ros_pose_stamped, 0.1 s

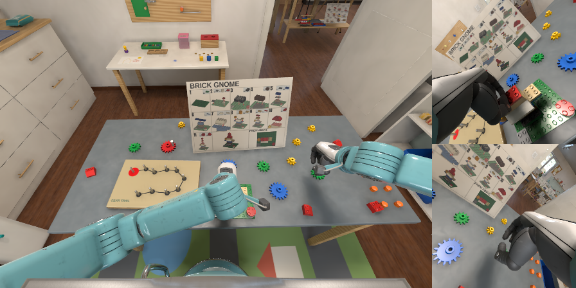R 429 -320 143, 0 0 -100, 99 -15 0, 3, tips 18 34 106, 18 60 107, 6 44 74. L 374 -37 116, 2 -1 -100, -100 1 -2, 0, tips 18 -41 102, 20 -54 103, 7 -44 67. Base. Head 0 52. Camera 138 1 630, 62 0 -78, 0 -100 0
right_pose: {position: {x: 0.4286, y: -0.3205, z: 0.1430}, orientation: {x: -0.758, y: -0.652, z: 0.001, w: 0.001}}
right_gripper: {position: 0.0027}
right_thumb: {thumb_x: 0.0177, thumb_y: 0.0340, thumb_z: 0.1062}
right_index: {index_x: 0.0185, index_y: 0.0598, index_z: 0.1074}
right_middle: {middle_x: 0.0058, middle_y: 0.0438, middle_z: 0.0743}
left_pose: {position: {x: 0.3738, y: -0.0368, z: 0.1160}, orientation: {x: -0.705, y: 0.710, z: -0.010, w: 0.003}}
left_gripper: {position: 0.0000}
left_thumb: {thumb_x: 0.0177, thumb_y: -0.0415, thumb_z: 0.1021}
left_index: {index_x: 0.0195, index_y: -0.0539, index_z: 0.1031}
left_middle: {middle_x: 0.0066, middle_y: -0.0436, middle_z: 0.0668}
base: {forward: 0.0000, left: 0.0000, turn_left: 0.000}
head: {pan: 0.000, tilt: 0.901}

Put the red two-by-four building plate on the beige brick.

right_pose: {position: {x: 0.4294, y: -0.3209, z: 0.1429}, orientation: {x: -0.758, y: -0.652, z: 0.001, w: 0.001}}
right_gripper: {position: 0.0024}
right_thumb: {thumb_x: 0.0178, thumb_y: 0.0341, thumb_z: 0.1062}
right_index: {index_x: 0.0184, index_y: 0.0596, index_z: 0.1074}
right_middle: {middle_x: 0.0057, middle_y: 0.0439, middle_z: 0.0746}
left_pose: {position: {x: 0.3724, y: -0.0363, z: 0.1094}, orientation: {x: -0.704, y: 0.710, z: -0.004, w: 0.001}}
left_gripper: {position: 0.0003}
left_thumb: {thumb_x: 0.0176, thumb_y: -0.0396, thumb_z: 0.1048}
left_index: {index_x: 0.0188, index_y: -0.0548, index_z: 0.1066}
left_middle: {middle_x: 0.0066, middle_y: -0.0440, middle_z: 0.0649}
base: {forward: 0.0002, left: 0.0000, turn_left: 0.000}
